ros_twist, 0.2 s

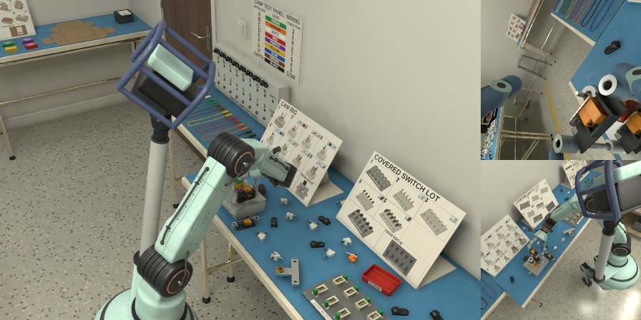R 241 534 224, -44 83 -34, 14 -31 -94, 109, tips 0 -52 148, 61 29 147, -61 28 147. Base. Camera 88 -1042 1284, 7 83 -55, 100 -9 -1

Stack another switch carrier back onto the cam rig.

twist: {linear: {x: 0.003, y: -0.010, z: -0.116}, angular: {x: 0.00, y: 0.00, z: 0.00}}
gripper: {position: 0.093}
thumb: {thumb_x: 0.000, thumb_y: 0.000, thumb_z: 0.000}
index: {index_x: 0.000, index_y: 0.000, index_z: 0.000}
middle: {middle_x: 0.000, middle_y: 0.000, middle_z: 0.000}
cmd_vel: {linear: {x: 0.000, y: 0.000}, angular: {z: 0.00}}
